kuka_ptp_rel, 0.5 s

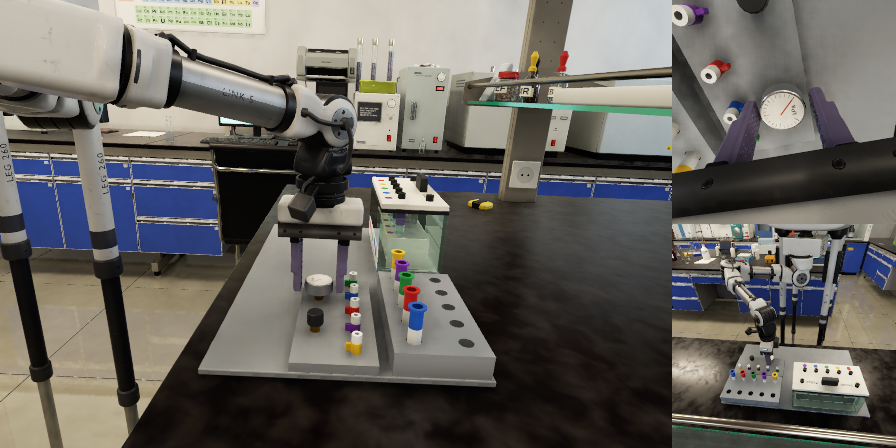R joints 57 99 -98 119 95 -78 -46, 664 15 46, -1 1 -100, -95 -30 0, 49. Torso joints 658. Base. Camera 845 -494 302, -29 91 -30, 95 31 4

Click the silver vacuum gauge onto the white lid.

PTP_REL {A1 -0.03, A2 -0.24, A3 0.11, A4 -0.09, A5 -0.13, A6 -0.23, A7 -0.01}
GRIP(8.5)
